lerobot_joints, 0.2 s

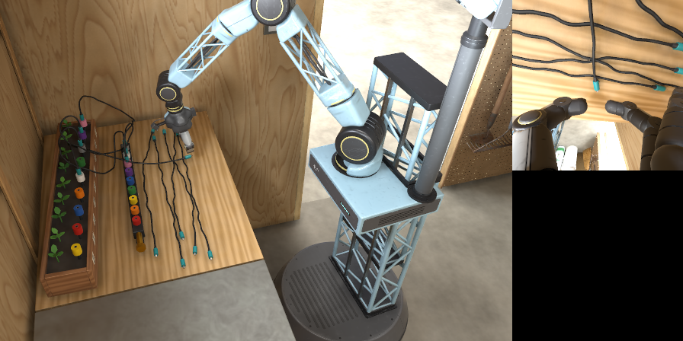R joints 47 35 14 104 -22 49 68, 546 -408 954, -15 -7 -99, 5 -100 7, 28, tips 0 -29 158, 30 124 158, 0 22 160, -30 125 157. Torso joints 513. Base. Camera 823 1014 2073, -28 -70 -66, -93 36 2
{"j1.pos": 46.9, "j2.pos": 34.8, "j3.pos": 14.0, "j4.pos": 104.2, "j5.pos": -22.1, "j6.pos": 48.9, "j7.pos": 68.1, "grip.pos": 18, "thumb_x.pos": 0.0, "thumb_y.pos": -28.5, "thumb_z.pos": 157.6, "index_x.pos": 30.3, "index_y.pos": 123.9, "index_z.pos": 157.8, "middle_x.pos": 0.0, "middle_y.pos": 22.3, "middle_z.pos": 160.0, "ring_x.pos": -30.3, "ring_y.pos": 124.8, "ring_z.pos": 156.9, "t1.pos": 512.7, "forward.pos": 0.0, "left.pos": 0.0, "turn_left.pos": 0.0}

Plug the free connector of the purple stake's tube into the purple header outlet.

{"j1.pos": 46.8, "j2.pos": 35.0, "j3.pos": 13.9, "j4.pos": 104.3, "j5.pos": -22.2, "j6.pos": 48.4, "j7.pos": 68.2, "grip.pos": 15, "thumb_x.pos": 0.0, "thumb_y.pos": -24.3, "thumb_z.pos": 157.7, "index_x.pos": 30.3, "index_y.pos": 124.8, "index_z.pos": 157.2, "middle_x.pos": 0.0, "middle_y.pos": 21.6, "middle_z.pos": 160.0, "ring_x.pos": -30.3, "ring_y.pos": 124.9, "ring_z.pos": 157.1, "t1.pos": 512.7, "forward.pos": 0.0, "left.pos": 0.0, "turn_left.pos": 0.0}
